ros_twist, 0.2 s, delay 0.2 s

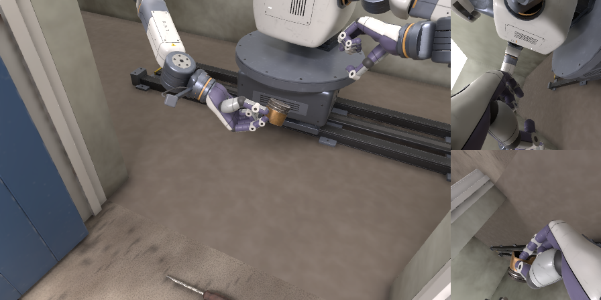R 510 179 339, -35 91 22, -3 22 -97, 0, tips 18 35 122, 17 52 122, 6 45 63, -10 43 56, -22 41 51. L 352 262 432, 18 -63 -76, 62 67 -41, 26, tips 16 -19 106, 16 -75 107, 7 -43 74, -10 -40 66, -21 -39 59. Base. Camera 1010 461 746, -58 -46 -67, -62 78 1

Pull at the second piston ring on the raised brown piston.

right_twist: {linear: {x: 0.056, y: -0.037, z: -0.041}, angular: {x: -0.55, y: -0.28, z: 0.07}}
right_gripper: {position: 0.000}
right_thumb: {thumb_x: 0.000, thumb_y: 0.000, thumb_z: 0.000}
right_index: {index_x: 0.000, index_y: 0.000, index_z: 0.000}
right_middle: {middle_x: 0.000, middle_y: 0.000, middle_z: 0.000}
right_ring: {ring_x: 0.000, ring_y: 0.000, ring_z: 0.000}
right_little: {little_x: 0.000, little_y: 0.000, little_z: 0.000}
left_twist: {linear: {x: 0.000, y: 0.000, z: 0.000}, angular: {x: 0.00, y: 0.00, z: 0.00}}
left_gripper: {position: 0.026}
left_thumb: {thumb_x: 0.000, thumb_y: 0.000, thumb_z: 0.000}
left_index: {index_x: 0.000, index_y: 0.000, index_z: 0.000}
left_middle: {middle_x: 0.000, middle_y: 0.000, middle_z: 0.000}
left_ring: {ring_x: 0.000, ring_y: 0.000, ring_z: 0.000}
left_little: {little_x: 0.000, little_y: 0.000, little_z: 0.000}
cmd_vel: {linear: {x: 0.000, y: 0.000}, angular: {z: 0.00}}
